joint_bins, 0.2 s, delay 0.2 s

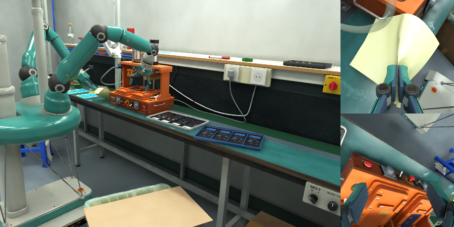R joints 25 22 82 3 80 -64, 451 -366 930, -4 41 -91, -62 71 35, 81. L joints 8 22 131 73 25 -136, 458 113 840, 36 -63 -69, -85 -53 5, 1. Torso joints 440. Camera -586 -1552 1218, 72 64 -28, 67 -74 4

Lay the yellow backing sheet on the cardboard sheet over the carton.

122 119 152 157 127 148 215 132 114 124 105 163 137 0 128
